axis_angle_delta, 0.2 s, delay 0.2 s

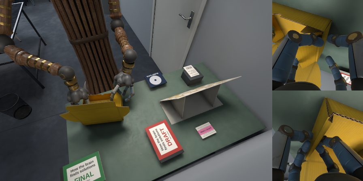R 626 -192 48, 35 -1 -94, 63 74 23, 17, tips 0 -27 172, 3 5 175, -9 10 170, -25 -14 173. L 646 59 94, 31 -42 -85, -54 66 -52, 97, tips 0 47 179, 18 26 165, 23 -69 179, -48 0 179. Base. Camera 1153 -17 849, -55 21 -81, 38 92 -2

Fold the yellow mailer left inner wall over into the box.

right position: -0.6 1.2 -0.6; rotation: 0.92 0.38 0.05 1.4; gripper: 0.2; thumb: 0.0 1.4 -0.7; index: -3.2 -0.5 -3.0; middle: 0.8 -2.4 -1.7; ring: 2.9 1.5 -1.8
left position: 0.6 -1.8 -2.7; rotation: 0.93 -0.11 0.35 19.4; gripper: 7.6; thumb: 0.0 0.1 0.0; index: 7.6 -5.7 1.0; middle: -4.0 6.1 -2.1; ring: 0.0 0.0 0.0
base: 0.0 0.0 0.0
